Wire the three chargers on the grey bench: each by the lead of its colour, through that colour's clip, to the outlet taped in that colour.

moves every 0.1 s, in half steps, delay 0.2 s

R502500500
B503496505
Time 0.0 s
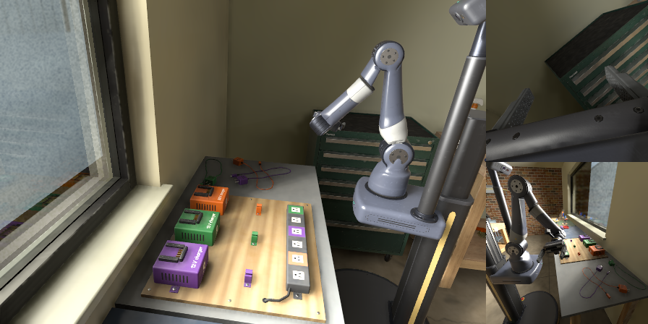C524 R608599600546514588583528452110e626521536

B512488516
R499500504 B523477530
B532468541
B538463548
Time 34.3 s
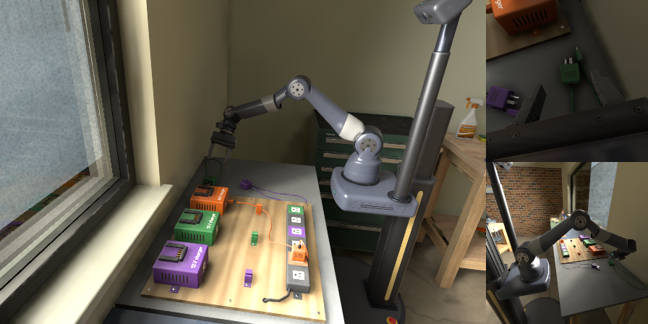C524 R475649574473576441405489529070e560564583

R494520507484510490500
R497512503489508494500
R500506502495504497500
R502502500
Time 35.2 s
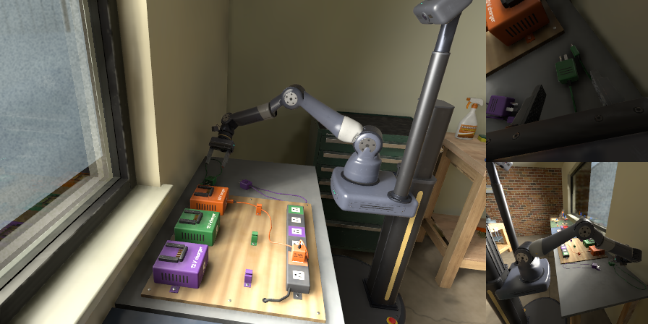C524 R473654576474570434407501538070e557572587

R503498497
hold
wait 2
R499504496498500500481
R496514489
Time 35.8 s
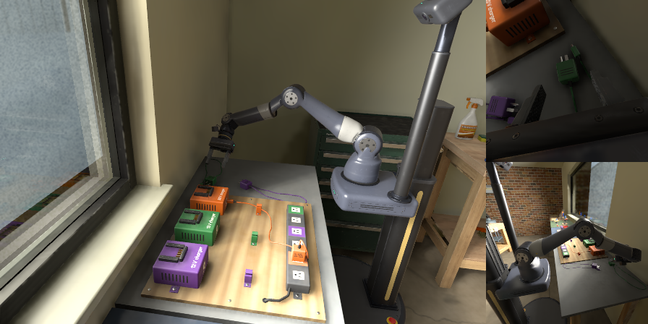C524 R473654575474570434407501538070e557572586

R495528478
R492538470
R489544465500502498500
R487544464
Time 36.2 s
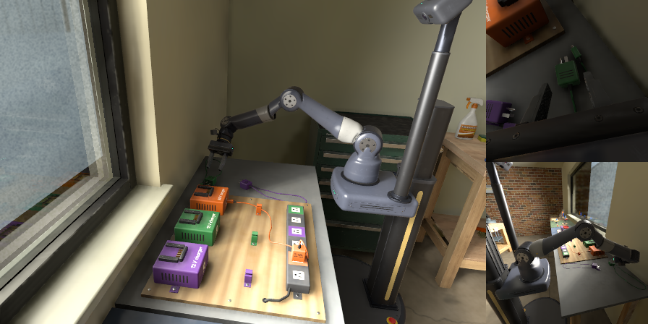C524 R472661570474570433407502538051e555575585

R490534469
R493526476
R495516485
R500508492498500500500
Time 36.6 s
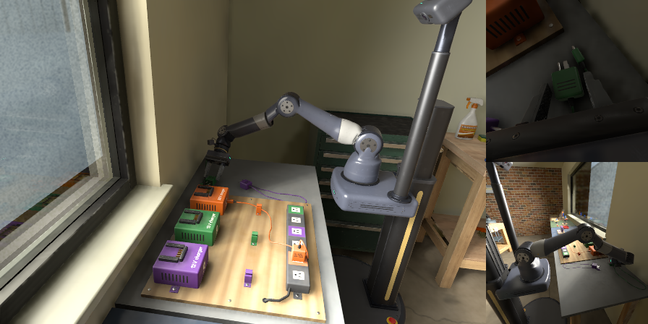C524 R469667564474570434408502538051e552581581

R501500496
hold
hold
R502498500500500500460
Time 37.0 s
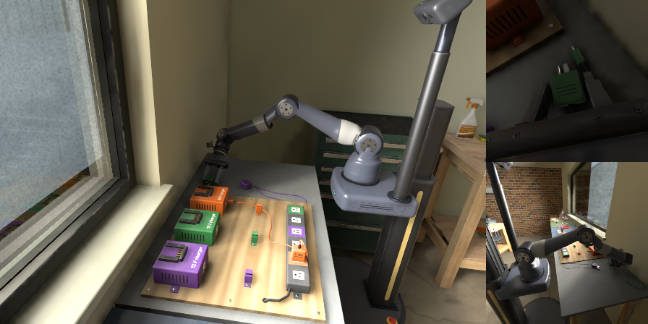C524 R469669563475570433408503538051e552582581

R502498500500500500460
R502498500500500502460
R502500500500500502460
R502500500500500500500
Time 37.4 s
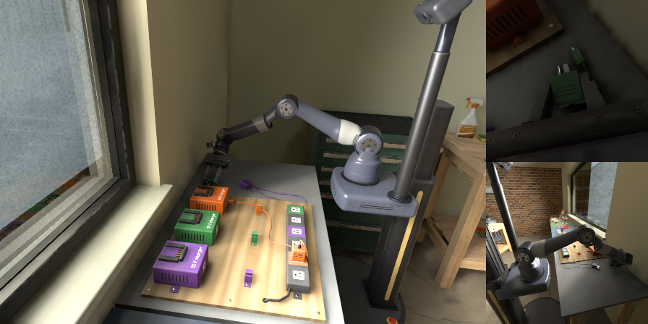C524 R469669563474570433408503538039e552582581

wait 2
R502494500
R504486499
R506476499502496502500
R511468498503492507500
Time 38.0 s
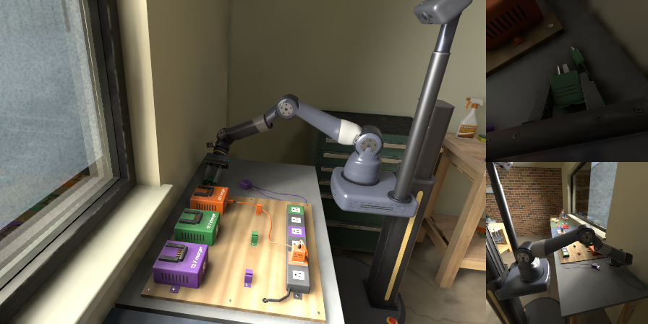C524 R469668563474570433408503538039e552581581

R519464496504488511500
R528462494507482516500
R535466491508476520500
R539470488508474520500
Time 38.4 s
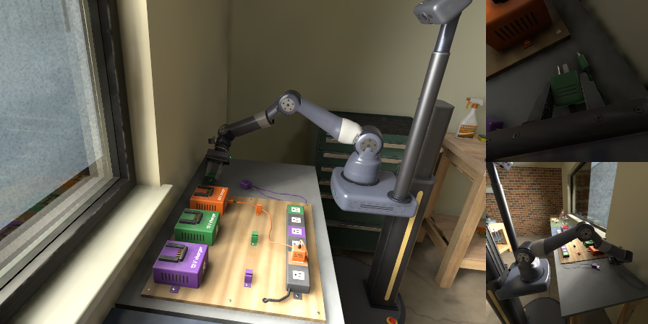C524 R472662562475570433405496532039e555573580

R544474487509472523500
R544476485509470524500
R545478483509472524500
R545478483509472524500
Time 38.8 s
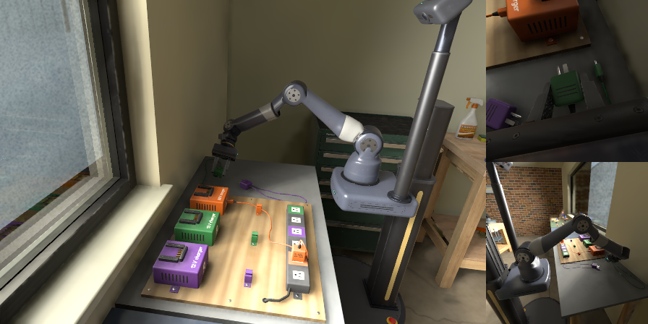C524 R480656560476570433403478511039e559563579

R545480481509470523500
R545482481509470523500
R546482479509470524500
R546482479507470524500
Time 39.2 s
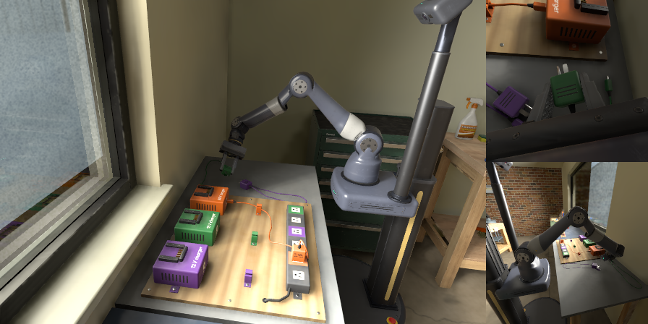C524 R491651555478571433410459486039e565554576

R544482479507470524500
R544484479507472524500
R546484477507472524500
R546484477507470524500
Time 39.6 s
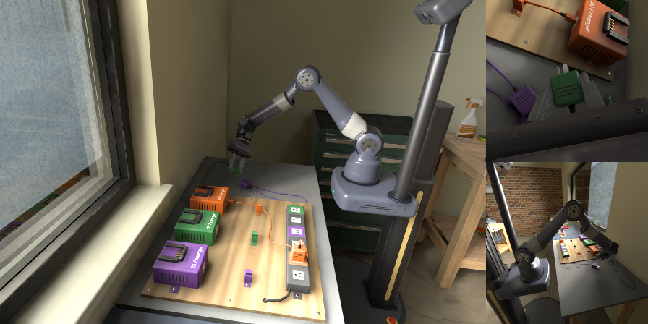C524 R499648551480570432422446467039e570547574

R544486477507470524500
R544486475509470524500
R544488475507472524500
R544488475507472524500
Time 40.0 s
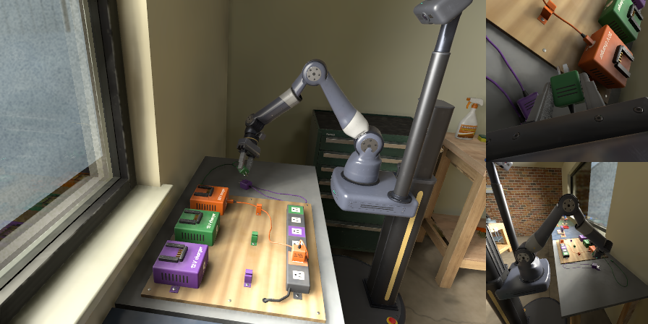C524 R509645546482570431443436449039e576541571

R542488475507472526500
R542488475507470526500
R544490475507470524500
R543490473505470524500
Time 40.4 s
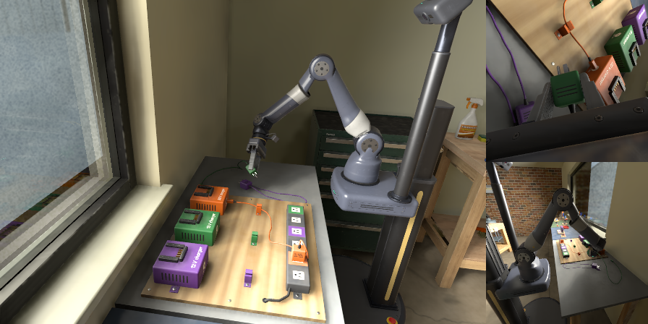C524 R518643541482571431468430436039e581536568

R543490473505470524500
R543492473507472524500
R543492473507472526500
R543492473505470526500
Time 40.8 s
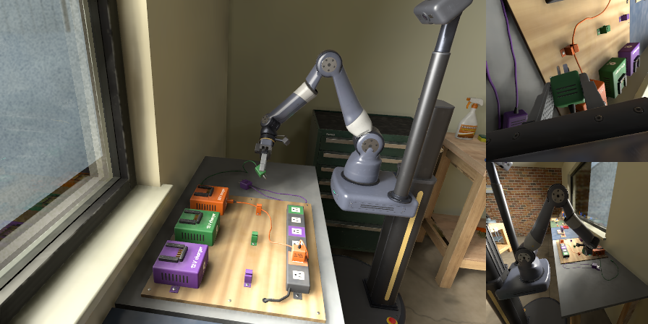C524 R527641535485571431497430429039e587532565

R541492472505470524500
R541492470505472524500
R541494470505472526500
R541496470505470526500
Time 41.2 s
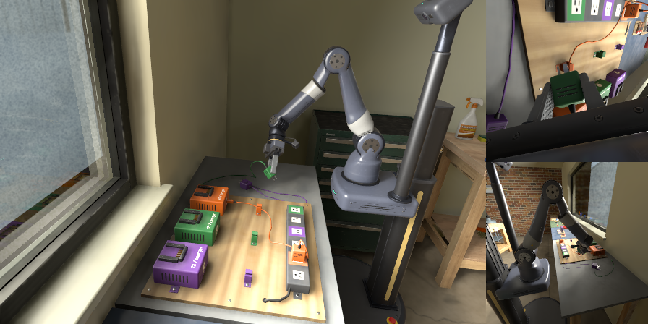C524 R536640528487571431526435428039e592528561

R539496470505470524500
R539496470505472524500
R540498468505472526500
R538500467503472525500
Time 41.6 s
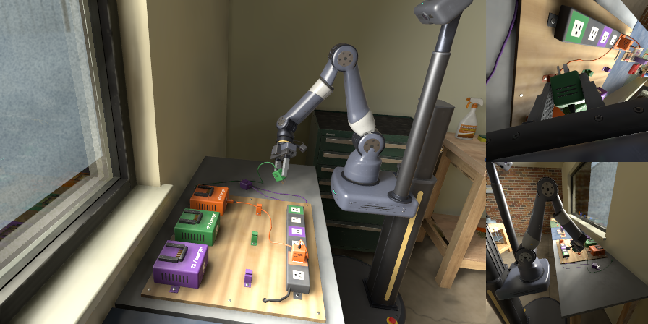C524 R545639522488571431552445435039e597526558

R536500465503470525500
R536502465505470526500
R535504463505470526500
R531506462505470526500
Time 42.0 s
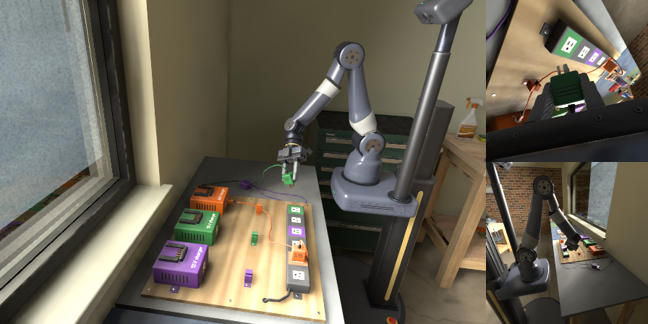C524 R554640513490571430577461449039e600524555

R523512462503472525500
R516516463503472525500
R508520465503472525500
R498522471503474523500
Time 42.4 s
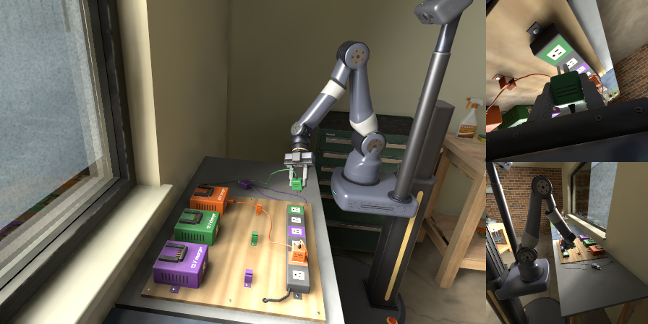C524 R559642506491571430590476464039e600524551

R490522479502478521500
R488518487500482516500
R490512492500488510500
R493506496501494506500
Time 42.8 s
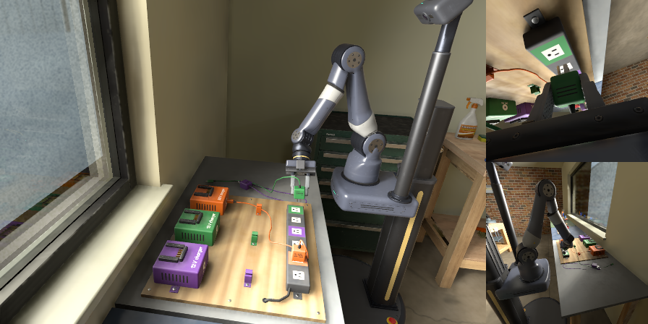C524 R558647500492571430598493482039e594528547

hold
hold
hold
hold
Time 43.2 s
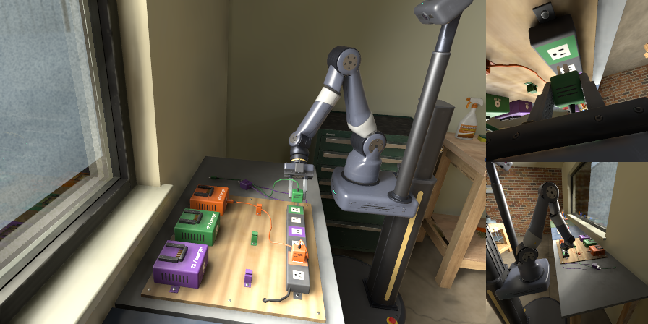C524 R556648499492571430599497486039e592528547

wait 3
R501508504500500502500
R501518504502500502500
R502524502502500502500
R502524500
R502524502
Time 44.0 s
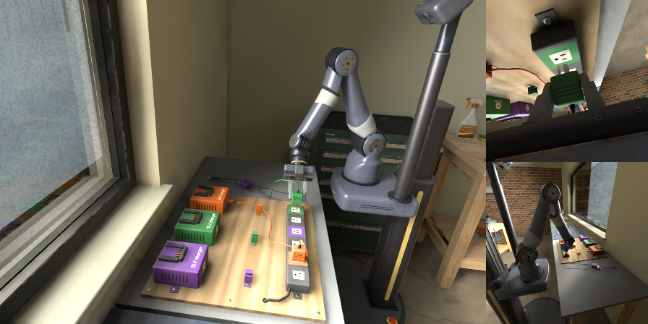C524 R556651499492571430599498486039e589530546

R500524502
R502530502
R502532502
R502530502
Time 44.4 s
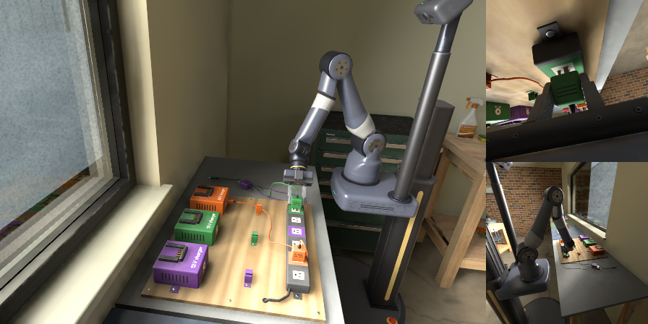C524 R556657499491571430599498486039e583534545

R502528502
R502520502
R502514502
R502506502
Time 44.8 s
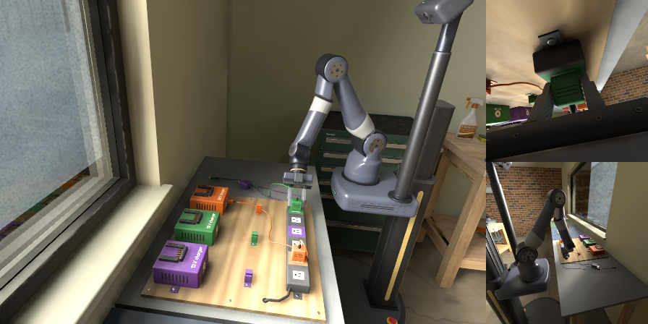C524 R557658499491570429599499486039e581536545

R502498502
R502496502
hold
hold
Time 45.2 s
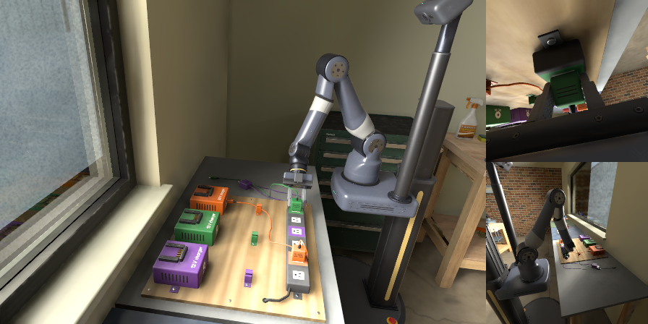C524 R557658499491571430599498486039e582535545

R502496502500500500525
hold
hold
hold
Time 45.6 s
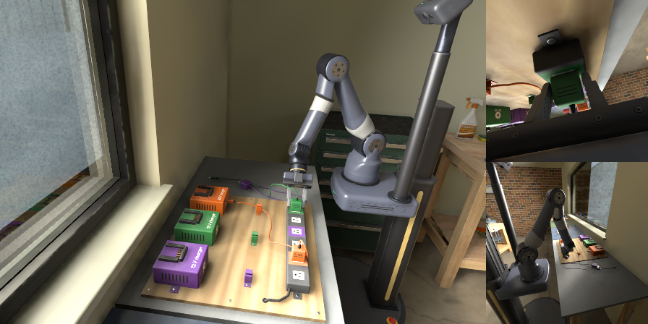C524 R556658499491571430599498486053e583535545

hold
hold
R501496504
R503492507
R503484513
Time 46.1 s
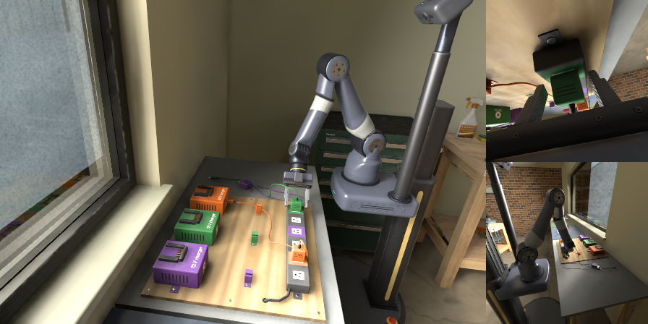C524 R557658500491571430599498486064e583534545

R502474521
R500464529502502500469
R499456533507506497500
R494452536509510496500
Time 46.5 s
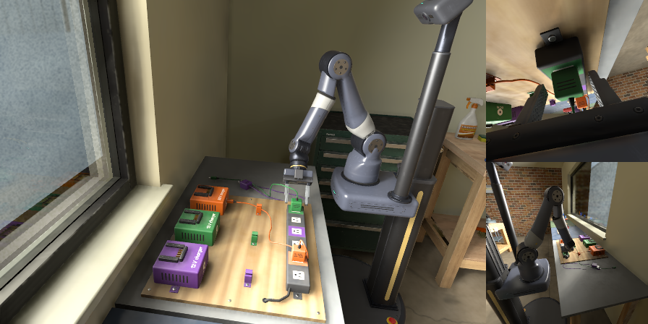C524 R557654503491571431599498486064e588530548

R486452538511514494500
R475456540516518493500
R466460542518522492500
R457466546518524492500
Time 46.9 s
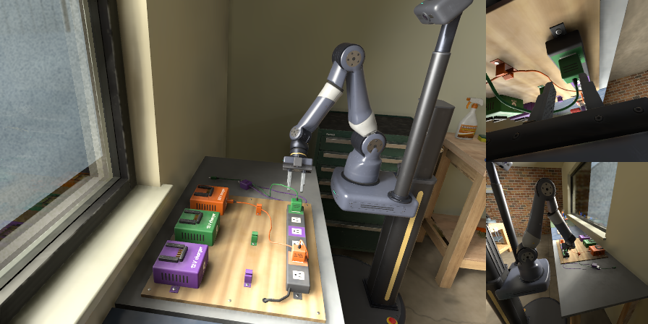C524 R554644511488577437597496477033e602523552

R446470551518526492500
R438476556518530492500
R434482557516532491500
R427486560516534491500
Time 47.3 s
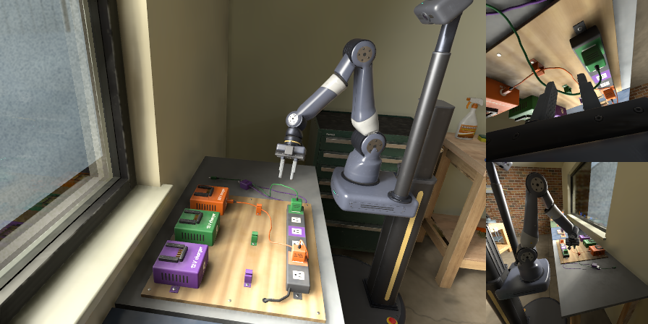C524 R544637521483586451591495459033e607522553

R423490563516534491500
R422492565516534493500
R420496564514536493500
R420500564511538494500
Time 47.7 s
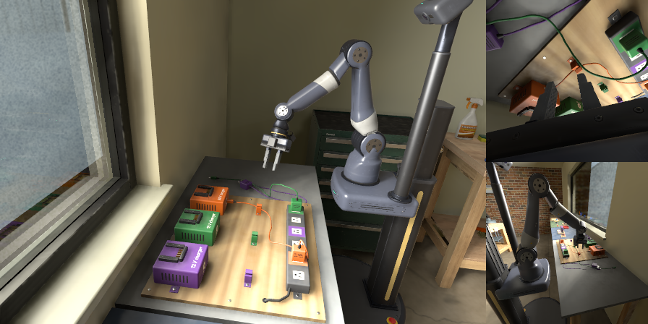C524 R528634534479592467578496437033e601524555

R418504566511538496500
R418508566509538496500
R418510564507538495500
R416514563507538495500
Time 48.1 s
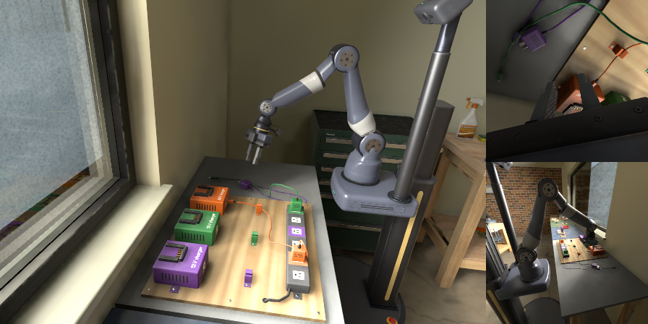C524 R509634548476595482558499418033e590529557

R414518563505538495500
R416526563503538495500
R421530560501538496500
R424538557501538496500
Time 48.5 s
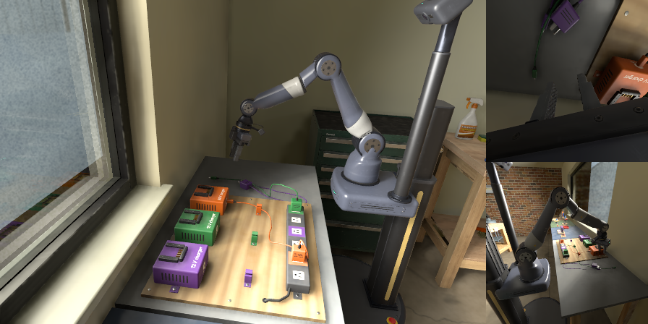C524 R490638562477597493532501405033e575540560

R431546552501536496500
R441550542499532496500
R458544532498526498500
R472538523498520498500
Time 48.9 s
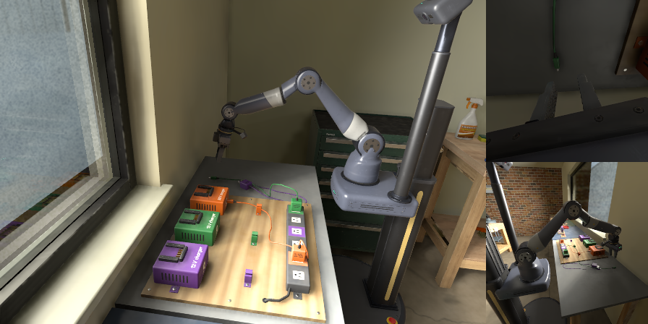C524 R473649574481598500502500400033e561557565

R485526511498514500500
R495514505
R500504502500502500500
hold
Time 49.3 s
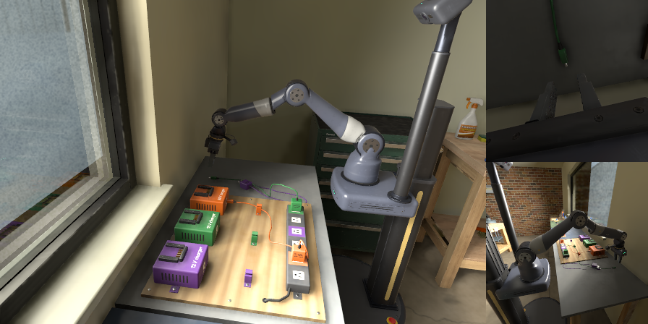C524 R468655577482598501491499400033e556564566

hold
hold
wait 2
R502496498
hold
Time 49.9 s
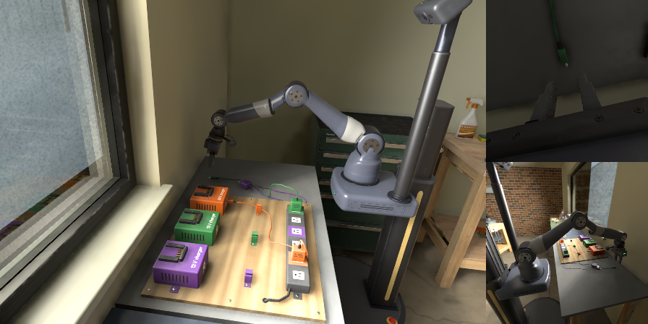C524 R468655577482598501491499400033e556565566

hold
hold
R506502501501500504497
R510508500500500508500
R519514498501500513500
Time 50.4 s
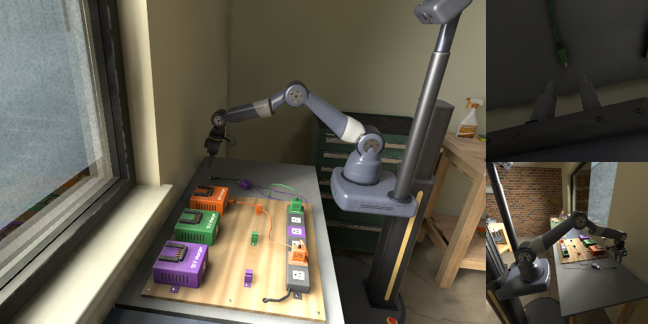C524 R468656577481598501491500400030e556564566

R523520497500500516500
R523528497502500519500
R519530498502500517500
R513528499502500511500
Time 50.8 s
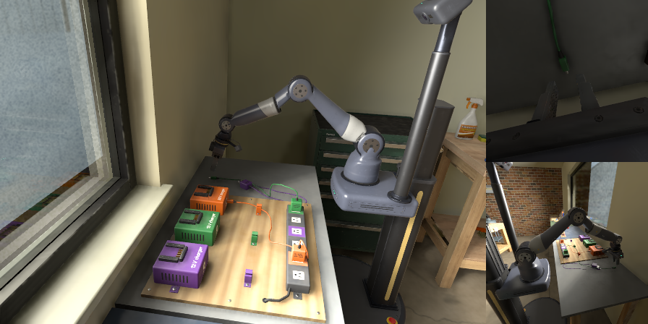C524 R473660577470595502491499400030e560558566

R504522501499500506500
R500514500
R500508500
hold
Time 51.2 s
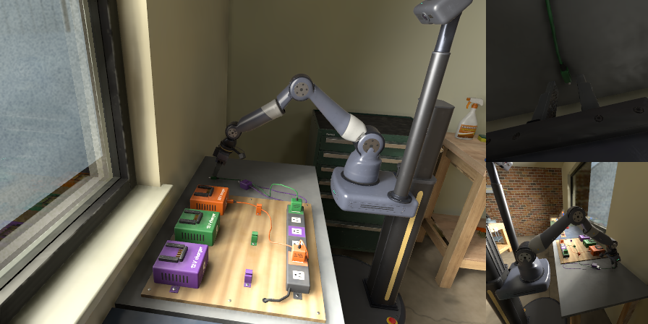C524 R474666576465594502491499400030e560558566

hold
hold
R500500502500500492489
R498502502500500484500
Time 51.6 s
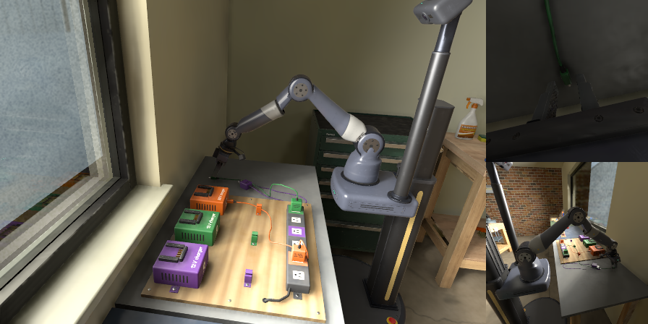C524 R474666576465594502491499400030e560558566

R496506501498502479500
R498508502497502477500
R500514502498502483500
R500518500
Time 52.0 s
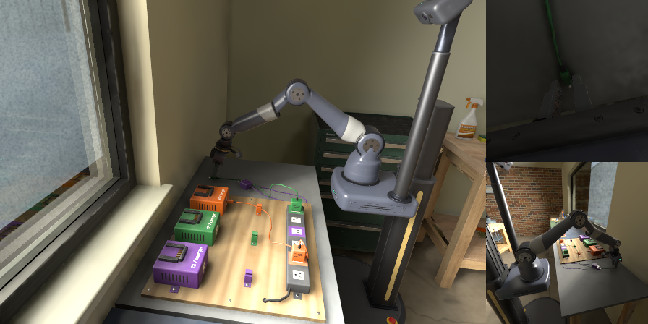C524 R473667577479598501490499400019e556565566

R502516500500500498500
R502510500
R502504500
hold
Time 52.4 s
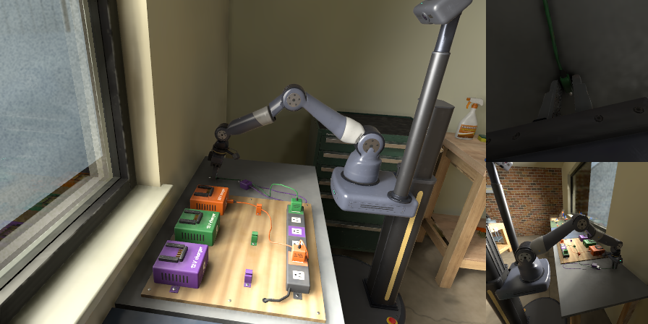C524 R472671577483599501490499401019e554569566

hold
R500498500500500500481
hold
R502500500
hold
